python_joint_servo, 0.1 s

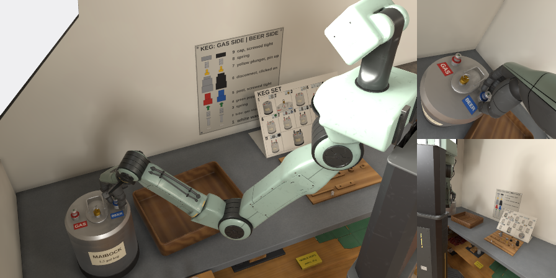R joints -30 30 97 -22 -96 29, 666 263 1024, 0 -1 -100, 99 -14 0, 29, tips 21 32 148, 31 79 150, 8 80 150, -13 51 68. Torso joints 699. Base. Camera -234 819 2115, 51 -58 -64, -76 -64 -3
arm.servo_j([-0.518, 0.524, 1.688, -0.385, -1.675, 0.504])
arm.gripper.move(0.029)
arm.move_thumb(0.021, 0.032, 0.148)
arm.move_index(0.031, 0.079, 0.150)
arm.move_middle(0.008, 0.080, 0.150)
arm.move_ring(-0.013, 0.051, 0.068)
torso.move(0.699)
base.move(0.000, 0.000, 0.000)

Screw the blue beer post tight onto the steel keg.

arm.servo_j([-0.436, 0.495, 1.741, -0.131, -1.603, 0.167])
arm.move_thumb(0.020, 0.032, 0.148)
arm.move_index(0.031, 0.080, 0.150)
arm.move_ring(-0.013, 0.048, 0.076)
